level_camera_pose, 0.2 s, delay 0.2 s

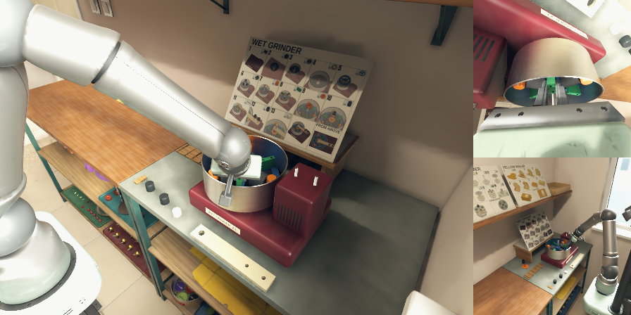R 8 475 547, 9 82 57, -99 1 15, 13. Base. Camera 1494, 0 60 80, 100 0 0
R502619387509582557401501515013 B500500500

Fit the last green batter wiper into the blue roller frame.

R502621387509581558401500514000
